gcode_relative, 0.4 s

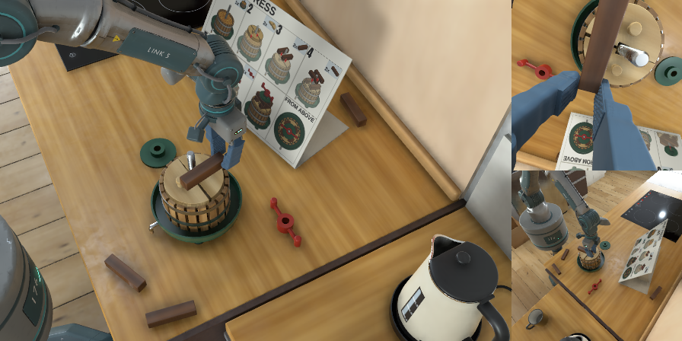R 583 129 198, -1 0 -100, -45 89 1, 23. Base. Camera 474 -598 1166, 14 56 -81, 97 -24 1

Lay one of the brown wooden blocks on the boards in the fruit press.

G91 G1 X-1.7 Y-2.2 Z-20.7 A-0.1 B0.3 C-4.8 S0.3
